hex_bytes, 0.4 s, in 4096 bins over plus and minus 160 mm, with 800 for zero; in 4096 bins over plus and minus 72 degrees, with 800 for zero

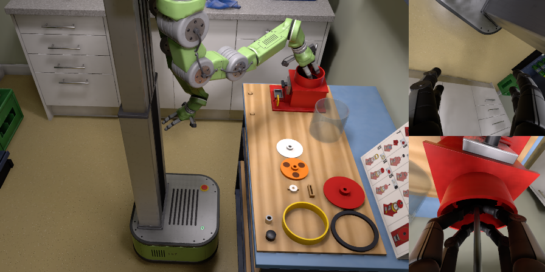R 466 933 1340, 52 85 11, -21 0 98, 21, tips 18 -18 146, 18 19 146, -18 7 147, -18 -4 147. L -118 1328 1450, -43 87 26, -82 -25 -51, 126, tips 18 74 147, 18 -74 147, -18 -74 147, -18 74 147. Base. Camera 1939, 1 70 71, 100 -1 0

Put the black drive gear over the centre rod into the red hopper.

8057F6804800800800D7F8007BD81980085381B80086282980079482D800800800800800800000800800800800800800800800800800800800800800800
